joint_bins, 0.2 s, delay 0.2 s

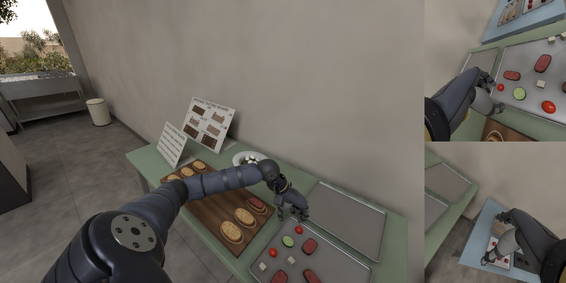R joints 100 65 -77 121 -106 86 -125, 500 -260 313, 0 0 -100, 100 0 0, 96, tips 15 -12 123, 21 106 124, 4 106 125, -13 107 122, -28 104 102. L joints 41 43 -40 97 68 -67 -12, 562 183 79, -2 -5 -100, -68 73 -2, 31, tips 15 -15 124, 15 -78 125, 7 -44 74, -10 -40 66, -21 -39 60. Torso joints 734. Base. Camera 107 70 620, 54 67 -51, 78 -63 0

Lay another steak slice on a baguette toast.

128 128 128 128 128 128 128 255 128 128 128 128 128 128 128 128 128 128 128 128 128 128 128 138 109 118 107 138 119 88 83 128 128 128 128 128 128 128 128 128 128 128 128 128 128 128 128 128 128 128
